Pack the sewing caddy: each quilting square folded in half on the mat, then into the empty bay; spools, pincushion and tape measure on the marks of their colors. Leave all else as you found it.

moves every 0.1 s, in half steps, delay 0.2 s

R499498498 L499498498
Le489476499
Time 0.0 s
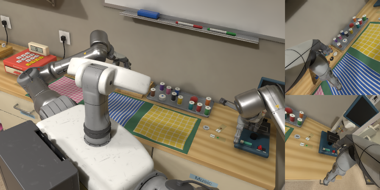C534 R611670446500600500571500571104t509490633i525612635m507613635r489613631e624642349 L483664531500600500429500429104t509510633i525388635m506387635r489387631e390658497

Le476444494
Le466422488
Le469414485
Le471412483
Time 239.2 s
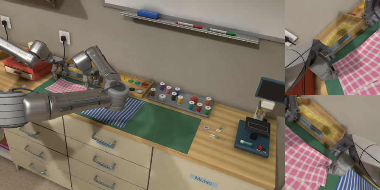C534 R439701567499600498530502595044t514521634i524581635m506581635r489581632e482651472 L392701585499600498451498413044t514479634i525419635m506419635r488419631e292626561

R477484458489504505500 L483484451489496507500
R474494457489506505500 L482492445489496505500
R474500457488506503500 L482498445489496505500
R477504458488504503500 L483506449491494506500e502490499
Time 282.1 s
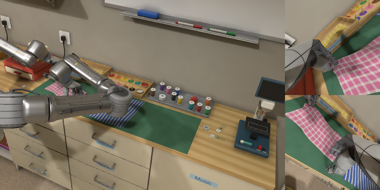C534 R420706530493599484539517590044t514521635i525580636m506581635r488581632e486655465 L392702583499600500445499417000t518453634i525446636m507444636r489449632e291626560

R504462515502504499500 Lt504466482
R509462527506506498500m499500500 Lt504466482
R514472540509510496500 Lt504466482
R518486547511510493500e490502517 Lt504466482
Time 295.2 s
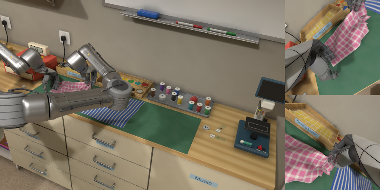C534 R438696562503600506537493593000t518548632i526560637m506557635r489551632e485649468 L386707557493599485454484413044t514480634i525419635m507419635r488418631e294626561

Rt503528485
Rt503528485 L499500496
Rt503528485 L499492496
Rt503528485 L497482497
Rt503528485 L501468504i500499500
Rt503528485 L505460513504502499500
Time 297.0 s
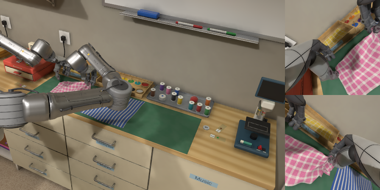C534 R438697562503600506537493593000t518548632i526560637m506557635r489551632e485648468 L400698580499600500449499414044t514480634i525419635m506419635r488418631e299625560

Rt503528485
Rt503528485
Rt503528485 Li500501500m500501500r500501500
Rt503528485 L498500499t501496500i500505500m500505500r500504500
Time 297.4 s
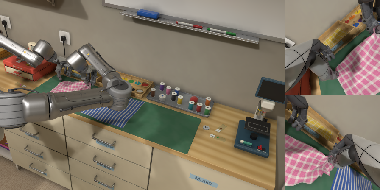C534 R438696562503600506537493593000t518548632i526560637m506557635r489551632e485648468 L400699580500600500449500414044t514480634i525419635m506419635r488418631e300626561

Rt503528485 L498502499500496500500r500505500
Rt503528485 L498504499500492500500t501496500i500504500m500505500r500505500
Rt503528485 L498508499498490501500t500499500i500501500m500501500
Rt503528485 L498514499498492501500t500493499i500504499m500502499
Rt503528485 L498520499498492501500t500499500i500501500m500501500e513512501
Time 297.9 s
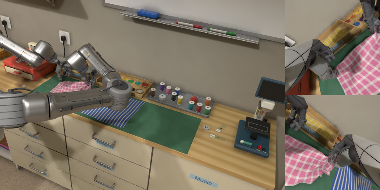C534 R438696562503600506537493593000t518548632i526560637m506557635r489551632e485648468 L400700581500600500453500412035t514476634i525424635m506424635r488424631e301627561

Rt503528485 L497524497t500498500i500502500e512514499
Rt503528485 L499526496t500494499i499504500m500503500e506516500
Rt503528485 L499522496t500501500i500499500m501500500
Rt503528485 L499510498
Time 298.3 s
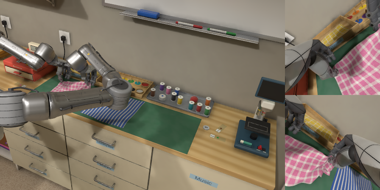C534 R438697562503600506537493593000t518548632i526560637m506557635r489551632e485649468 L400705580499600498457498410031t515473634i525426635m506425635r488424631e302630561

Rt503528485 L497510497t499504501m500498500
Rt503528485
Rt503528485
Rt503528485
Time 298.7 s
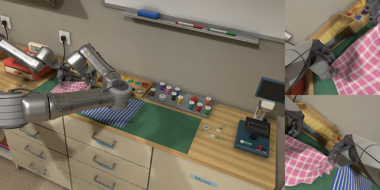C534 R438696562503600506537493593000t518548632i526560637m506557635r489551632e485649468 L400708580499600498457498410032t515474634i525425635m507425635r488424631e302631561

Rt503528485 Lt500499500m500501500r500501500
Rt503528485 Lt501495500i500504500m500504500r500504500
Rt503528485 Li500507500m500508500r500507500
Rt503528485 Lt501495500m500505500r500505500
Rt503528485 Lt501496500i500505500m500505500r500505500
Rt503528485 Li500504500m500504500r500504500
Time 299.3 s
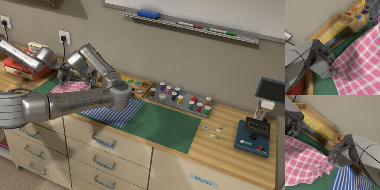C534 R438696562503600506537493593000t518548632i526560637m506557635r489551632e485649468 L400708580499600498457498410021t515469634i525431635m506431635r489431631e302631561

Rt503528485 Lt501496500
Rt503528485 Lt501491498i499505499m500502499r500504500
Rt503528485 Lt502480494i498511497m500505498r500505500
Rt503528485 Lt502477491i498513495m500507497r500505500
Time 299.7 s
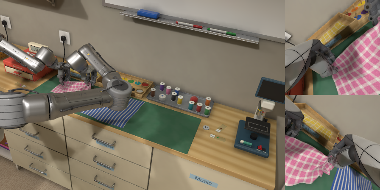C534 R438696562503600506537493593000t518548632i526560637m506557635r489551632e485649468 L400708580499600498457498410013t516464634i525435635m506435635r489435631e302631561

Rt503528485 Lt501486495i499508497m500505499r500504500
Rt503528485 Lt500494498i500505499m500502500
Rt503528485 Lt499498499i500503499m500501500r500502500
Rt503528485 Lt499500500i500502500m500501500r500502500
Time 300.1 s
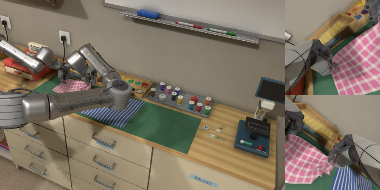C534 R438696562503600506537493593000t518548632i526560637m506557635r489551632e485649468 L400708580499600498457498410001t518456632i524440634m506438634r489441631e302631561

Rt503528485 Lt499502501i500501500
Rt503528485 Lt499503501i500500501
Rt503528485 Lt499503501m500500501r500501500
Rt503528485 Li500499500
Rt503528485 Lt499502501
Rt503528485 Lr500501500
Rt503528485
Rt503528485 Lt500501501
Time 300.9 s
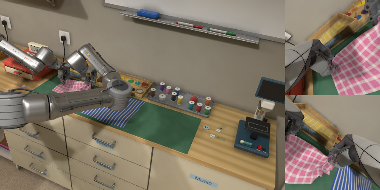C534 R438696562503600506537493593000t518548632i526560637m506557635r489551632e485649468 L400708580499600498457498410006t517461634i524439635m506438635r489443631e302631561

Rt503528485 Lt500499500
Rt503528485 Lt501490497i499505499m500503499
Rt503528485 Lt502478491i498512496m500507497
Rt503528485 Lt504469485i497518492m500510495r500501500
Rt503528485 Lt503471485
Rt503528485 Lt503471486m499509496
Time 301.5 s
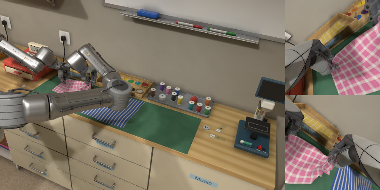C534 R438696562503600506537493593000t518548632i526560637m506557635r489551632e485649468 L400708580499600498457498410000t518456633i523441635m507440634r489443631e302631561

Rt503528485 Lt503472486i500518492
Rt503528485 Lt503472486
Rt503528485 Lt503472486i500520492r500501500
Rt503528485 Lt503471486m500509496
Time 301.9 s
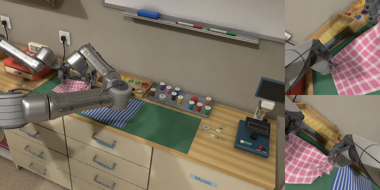C534 R438697562503600506537493593000t518548632i526560637m506557635r489551632e485649468 L400708580499600498456498410000t518455632i523441635m506441634r489444631e302631561

Rt503528485 Lt503471486r500502500
Rt503528485 Lt503471486m499511496r500502500
Rt503528485 Lt503471485
Rt503528485 Lt503471485i492515493
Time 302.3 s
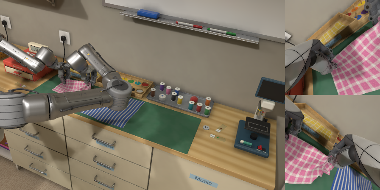C534 R438697562503600506537493593000t518548632i526560637m506557635r489551632e485649468 L400708580499600498457498410000t518454632i529444634m507440635r489445632e302631561

Rt503528485 Lt503471485r500502500
Rt503528485 Lt503471485i493517492
Rt503528485 Lt503472485i496520491m500510495
Rt503528485 Lt503472485
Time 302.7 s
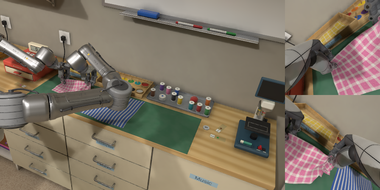C534 R438696562503600506537493593000t518548632i526560637m506557635r489551632e485649468 L400708580499600498457498410000t518453632i524441636m505442635r489447632e302631561

Rt503528485 Lt503472485
Rt503528485 Lt503471485
Rt503528485 L498496499t503471485m501510495
R499496498t503528485 L496488499502500499500t503471485
R499492498t503528485 L492478500506502498500t503471485
R497484497502498499500t503528485 L488466501507504496500t503471485
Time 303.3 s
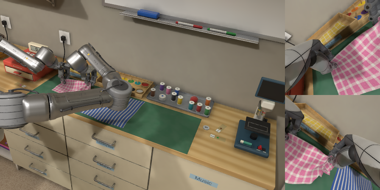C534 R438696562503600506537493593000t518548632i526560637m506557635r489551632e485649468 L400707580499600499457499410000t518453632i525441636m506442635r489448632e302631561

R497478497504496499500t503528485 L484456502509506494500t503471485
R496474499506496498500t503528485 L478448504511506493500t503471485
R492470502505494497500t503528485 L474446505511504495500t503471485e468476498
R486466504507494496500t503528485 L472446505511504495500t503471485e464472497
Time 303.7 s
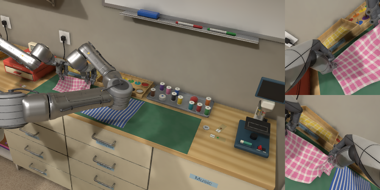C534 R438693562503600509535491593000t518548632i526560637m506557635r489551632e486647467 L397698581503600505453506412000t518453632i525441636m507442635r489448632e296627561

R483462506509494496500t503528485 L470448506513504493500t503471485e462476495
R484460508511496495500t503528485 L470448510513502493500t503471485
R484458510512498497500t503528485 L471448514511500495500t503471485
R485458512512498497500t503528485 L473448515511500495500t503471485
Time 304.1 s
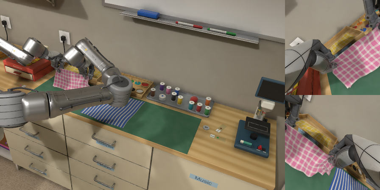C534 R434685564505599516530484594000t518548632i526560637m506557635r489551632e485643469 L392687583508599514451517414000t518453633i525441636m507442635r489448632e287621560

R487456512511500495500t503528485 L475448515513500493500t503471485
R487456512513500495500t503528485 L475450517513500493500t503471485i496522490
R487458512513500495500t503528485e493496512 L475454517511500495500t503471485
R490468511509502496500t503528485 L481464513507500496500t503471485
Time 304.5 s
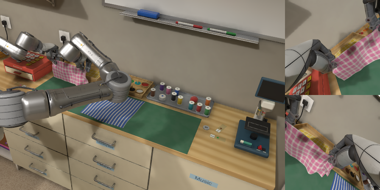C534 R431676567507597524529475592000t518548632i526560637m506557635r489551632e484640471 L388676586513596523452526416000t518453633i525440636m507442635r489448632e280618558

R496478507505502497500t503528485 L484474510505498497500t503471485
R501488502t503528485 Lt503471485m499511495r500501500
R504494499502500499500t503528485 Lt503471485
R505498497t503528485 L496498501t503471485
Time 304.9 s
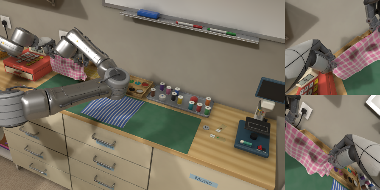C534 R429671569509595529529470591000t518548632i526560637m506557635r489551632e483639474 L385671588515595527453531417000t518452633i525440636m507442635r489448632e277616557

Rt503528485 Lt503471485
Rt503528485 L494498502t503471485
Rt503528485 Lt503471485e498494499
Rt503528485 Lt503471485
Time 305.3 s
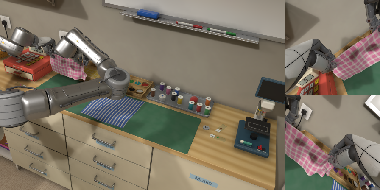C534 R429671569509595530528469591000t518548632i526560637m506557635r489551632e483639473 L385671588515595527453531417000t518452633i525440636m507442635r489448632e277616557

Rt503528485 Lt503471485
Rt503528485 Lt503471485
Rt503528485 Lt503471485
Rt503528485 Lt503471485
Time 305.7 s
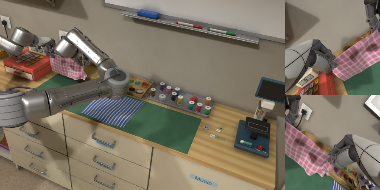C534 R429671569509595530528469591000t518548632i526560637m506557635r489551632e483639473 L385671588515595527453531417000t518452633i525440636m507442635r489448632e277615557

Rt503528485 Lt503471485
R505496505t503528485 L498496507502500499500t503471485
R505492513501502498500t503528485 L500492516t503471485
R505486528505502497500t503528485 L504486530503498497500t503471485
